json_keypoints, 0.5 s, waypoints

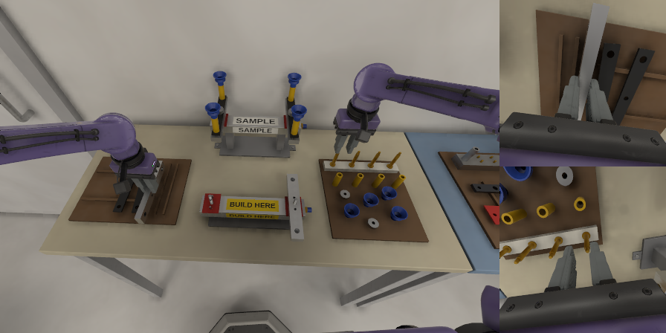R 565 -299 960, 0 0 -100, 9 100 0, 24. L 492 256 910, 0 -1 -100, 12 99 -1, 16. Base. Camera 125 -4 1463, 61 -3 -79, -5 -100 0
{"right": {"points": [564.0, -298.7, 1079.9, 562.6, -320.6, 959.9, 566.5, -276.8, 960.0]}, "left": {"points": [492.7, 257.6, 1029.8, 494.7, 274.2, 909.6, 490.2, 238.6, 910.0]}, "base": [0.0, 0.0, 0.000]}

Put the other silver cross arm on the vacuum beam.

{"right": {"points": [563.6, -298.5, 1080.2, 562.3, -320.4, 960.2, 566.2, -276.6, 960.2]}, "left": {"points": [531.1, 425.6, 1022.7, 525.4, 369.9, 916.0, 523.5, 353.1, 926.8]}}
